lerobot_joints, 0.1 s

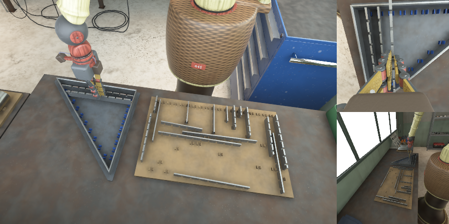R joints 41 28 42 86 1 24 -137, 439 -349 94, 0 1 -100, 99 10 0, 4. Torso joints 388. Camera 856 15 714, -55 -11 -83, -26 97 4
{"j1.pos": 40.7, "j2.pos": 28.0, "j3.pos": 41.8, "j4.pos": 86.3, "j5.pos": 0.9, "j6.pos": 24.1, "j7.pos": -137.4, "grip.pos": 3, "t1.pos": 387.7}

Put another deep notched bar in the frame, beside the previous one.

{"j1.pos": 41.4, "j2.pos": 29.2, "j3.pos": 41.7, "j4.pos": 85.3, "j5.pos": 0.1, "j6.pos": 23.9, "j7.pos": -137.4, "grip.pos": 0, "t1.pos": 387.8}
